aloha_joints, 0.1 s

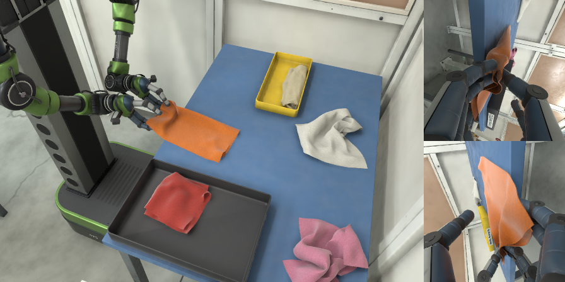R joints -82 -14 63 -114 -94 -46, 339 -16 50, 94 11 -33, -33 0 -94, 59, tips 0 -39 146, 12 38 146, -12 38 147. L joints -80 -20 63 -118 -94 -37, 331 73 37, 94 -17 -31, 31 0 95, 0, tips 0 8 146, 12 -5 148, -12 -5 147. Torso joints 738. Base. Camera 836 -715 892, -25 61 -75, 93 38 0
[-1.390, -0.354, 1.102, -2.066, -1.644, -0.646, 0.00, 0.000, 0.008, 0.146, 0.012, -0.005, 0.148, -0.012, -0.005, 0.147, -1.431, -0.241, 1.104, -1.994, -1.644, -0.797, 0.47, 0.000, -0.039, 0.146, 0.012, 0.038, 0.146, -0.012, 0.038, 0.147, 0.738, 0.000, 0.000, 0.000]

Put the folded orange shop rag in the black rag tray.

[-1.390, -0.354, 1.102, -2.067, -1.644, -0.646, 0.00, 0.000, -0.016, 0.132, 0.012, 0.016, 0.137, -0.012, 0.015, 0.137, -1.455, -0.217, 1.068, -1.965, -1.682, -0.810, 0.40, 0.000, -0.034, 0.146, 0.012, 0.033, 0.146, -0.012, 0.033, 0.147, 0.738, 0.000, 0.000, 0.000]
